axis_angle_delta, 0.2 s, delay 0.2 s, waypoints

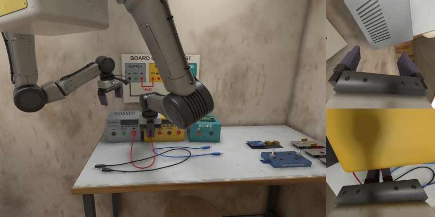R 380 -35 62, 24 19 -95, 63 -77 0, 11. L 350 186 203, 18 4 -98, -98 -10 -18, 94. Base. Camera -262 -553 402, 79 55 -26, 57 -82 0

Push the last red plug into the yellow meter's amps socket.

right position: 1.6 1.4 0.4; rotation: 0.57 -0.59 -0.57 2.9; gripper: 0.0
left position: 0.1 0.1 0.0; rotation: 0.13 -0.70 0.70 0.9
base: 0.0 0.0 0.0
